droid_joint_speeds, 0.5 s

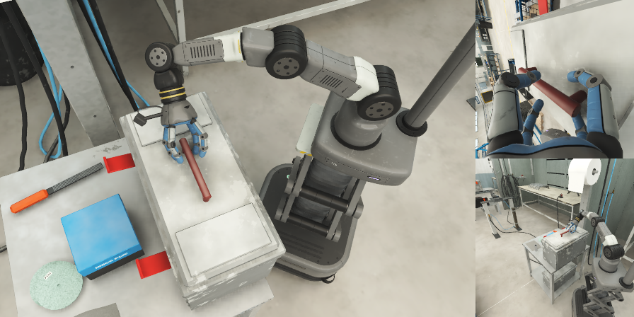R joints 70 57 47 45 95 105, 330 -376 323, 57 49 -66, -80 14 -59, 57, tips 0 -37 123, 34 0 123, 0 34 123, -36 0 123. Torso joints 234. Camera 730 -141 1114, -48 -13 -87, -36 93 5

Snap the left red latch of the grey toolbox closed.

[0.04, -0.03, -0.15, 0.01, 0.13, 0.08, 0.55, 0.000, 0.002, 0.001, 0.000, 0.000, 0.000, 0.000, -0.005, 0.000, 0.000, 0.000, 0.000, 0.000]
